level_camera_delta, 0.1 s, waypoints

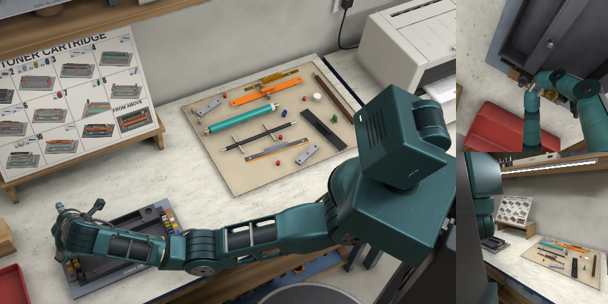R -357 1191 567, -20 98 4, 44 13 -89, 83, tips 0 -122 127, 12 7 153, -12 7 152. Base. Camera 1252, 2 80 60, 100 -3 0

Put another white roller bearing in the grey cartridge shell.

R495507497507500485486t500500500i497498498m504498498 B500500500
